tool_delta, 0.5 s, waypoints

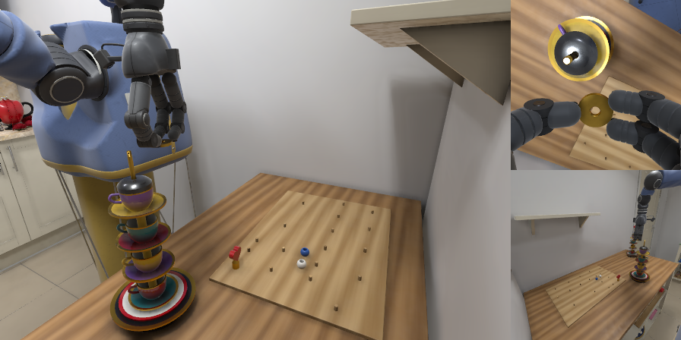R -170 122 481, 1 100 1, 9 -1 100, 24, tips 0 -26 159, 15 21 160, -15 22 161. Base. Camera 475, 0 35 94, 100 1 0

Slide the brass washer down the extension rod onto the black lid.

R546469490500501500485t500504498i500496498m500497498 B500500500
